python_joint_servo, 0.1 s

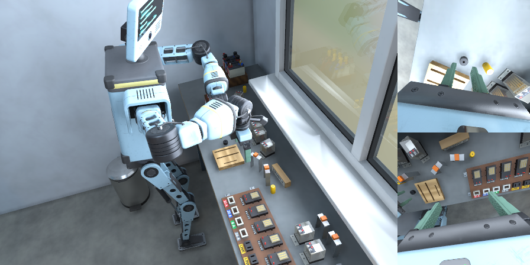R joints 1 109 8 119 107 -80 30, 332 -436 250, 0 1 -100, 0 -100 -1, 110. L joints 100 -11 -112 86 -87 67 20, 331 -125 67, 0 0 -100, 97 25 0, 35. Torso joints 512. Base. Camera 96 -1275 1113, 7 76 -65, 96 -22 -15
right.servo_j([0.010, 1.896, 0.142, 2.073, 1.859, -1.404, 0.524])
right.gripper.move(0.110)
left.servo_j([1.749, -0.193, -1.963, 1.496, -1.512, 1.176, 0.350])
left.gripper.move(0.035)
torso.move(0.512)
base.move(0.000, 0.000, 0.000)

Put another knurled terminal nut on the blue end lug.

left.servo_j([1.706, -0.205, -1.997, 1.464, -1.543, 1.147, 0.353])
